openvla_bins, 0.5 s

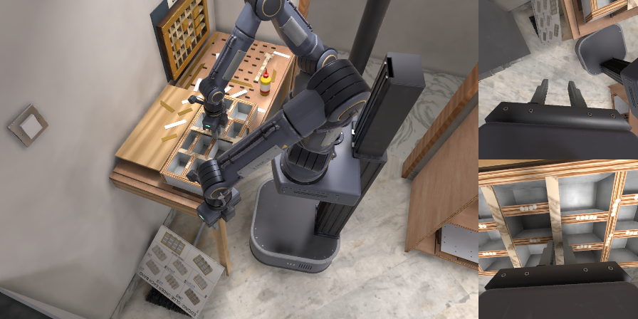R -87 -100 1224, 1 56 83, 37 -77 52, 17. L -49 167 888, 2 56 83, 72 -58 37, 40. Base. Camera 1879, -2 -56 -83

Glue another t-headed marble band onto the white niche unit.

129 133 137 128 130 129 72 128 128 128 128 128 128 92 128 128 128
